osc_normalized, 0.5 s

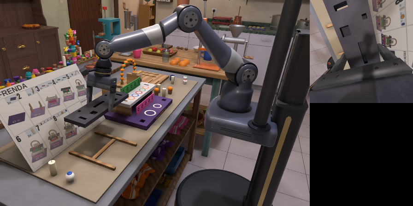R 548 410 171, 2 21 -98, 100 0 2, 94. Base. Camera 14 1088 595, 36 -83 -44, -91 -41 4

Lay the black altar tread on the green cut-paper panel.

[0.057, -0.681, 0.215, -0.004, -0.035, 0.001, -0.52, 0.000, 0.000, 0.000]
